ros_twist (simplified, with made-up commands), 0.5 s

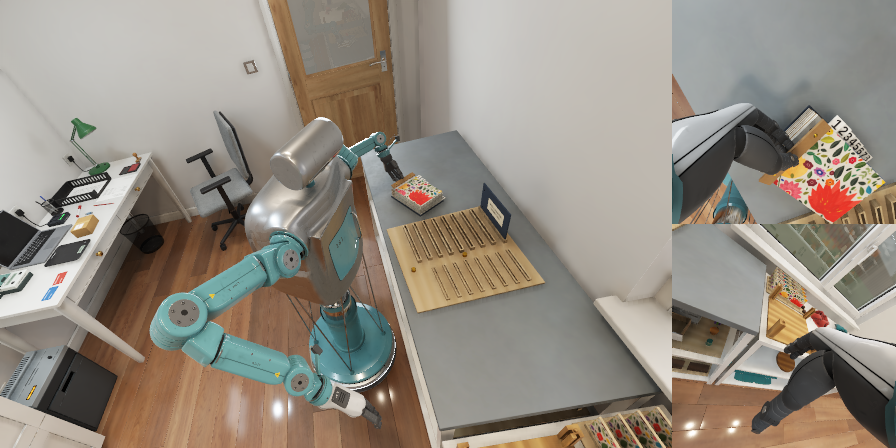R 323 -467 163, 0 0 -100, 100 0 0, 96, tips 15 -12 123, 21 106 124, 4 106 125. L 165 607 79, 74 -52 -42, 32 -28 91, 8, tips 16 -36 125, 21 -59 126, 5 -58 126. Base. Camera 549 -661 1076, -40 61 -68, 91 37 -20

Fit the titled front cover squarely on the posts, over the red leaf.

right_twist: {linear: {x: 0.000, y: 0.000, z: 0.000}, angular: {x: 0.00, y: 0.00, z: 0.00}}
right_gripper: {position: 0.096}
right_thumb: {thumb_x: 0.000, thumb_y: 0.000, thumb_z: 0.000}
right_index: {index_x: 0.000, index_y: 0.000, index_z: 0.000}
right_middle: {middle_x: 0.000, middle_y: 0.000, middle_z: 0.000}
left_twist: {linear: {x: -0.057, y: 0.038, z: 0.030}, angular: {x: 0.00, y: 0.00, z: 0.00}}
left_gripper: {position: 0.013}
left_thumb: {thumb_x: -0.002, thumb_y: -0.001, thumb_z: -0.002}
left_index: {index_x: 0.000, index_y: 0.004, index_z: 0.000}
left_middle: {middle_x: 0.000, middle_y: 0.000, middle_z: 0.000}
cmd_vel: {linear: {x: 0.000, y: 0.000}, angular: {z: 0.000}}
